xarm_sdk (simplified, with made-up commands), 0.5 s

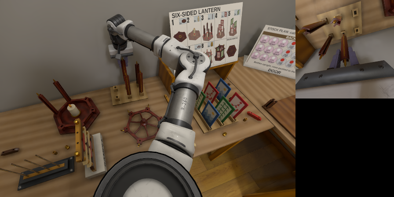R 857 135 201, 14 4 -99, -25 97 0, 24. Base. Head 0 52. Camera 245 0 681, 62 0 -79, 0 -100 0
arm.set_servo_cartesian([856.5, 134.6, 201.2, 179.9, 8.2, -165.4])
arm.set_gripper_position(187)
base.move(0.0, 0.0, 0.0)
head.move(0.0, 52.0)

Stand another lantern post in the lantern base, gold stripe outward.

arm.set_servo_cartesian([791.7, 201.9, 269.4, 180.3, 7.8, -173.5])
arm.set_gripper_position(0)
base.move(-0.2, -0.2, 0.0)
head.move(0.0, 51.9)
